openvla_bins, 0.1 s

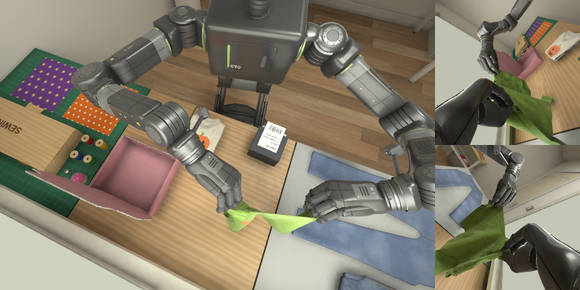R 22 126 467, 12 79 60, 87 21 -45, 0, tips 14 47 122, 21 58 127, 4 55 125, -13 48 122, -27 50 109. L 240 148 484, -35 58 74, 93 30 20, 0, tips 17 -50 120, 22 -60 126, 4 -54 124, -12 -50 120, -28 -53 110. Base. Camera 779, -1 -37 -93

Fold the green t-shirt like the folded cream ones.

128 120 127 130 130 126 0 128 128 128 128 128 128 128 128 128 128 128 128 128 128 128 128 120 126 129 128 130 0 128 128 128 128 128 128 128 128 128 128 128 128 128 128 128 128 128 128
